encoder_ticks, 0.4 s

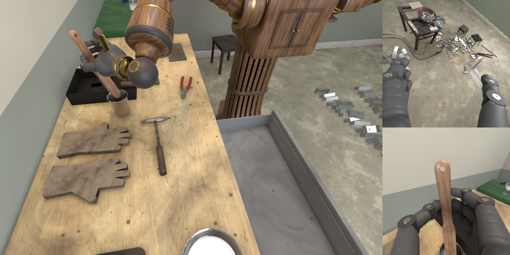R joints -42 126 71 -114 110 22, 360 -808 438, -70 -71 -10, -71 67 20, 15, tips 0 -17 144, 23 16 146, 0 16 146, -23 15 146. L joints 41 95 112 -117 101 -27, 453 628 584, 54 56 -63, 79 -60 15, 126, tips 0 76 145, 23 -74 147, 0 -74 147, -23 -74 147. Torso joints 711. Camera 958 -592 745, -65 11 -76, 16 99 1
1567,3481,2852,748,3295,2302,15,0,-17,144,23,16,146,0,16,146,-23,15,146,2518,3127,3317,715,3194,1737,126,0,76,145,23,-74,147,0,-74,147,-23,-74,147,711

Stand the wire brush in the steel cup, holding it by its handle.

1489,3496,2912,753,3301,2442,0,0,5,135,23,3,141,0,4,143,-23,4,142,2516,3129,3317,717,3192,1738,126,0,76,145,23,-74,147,0,-74,147,-23,-74,147,711
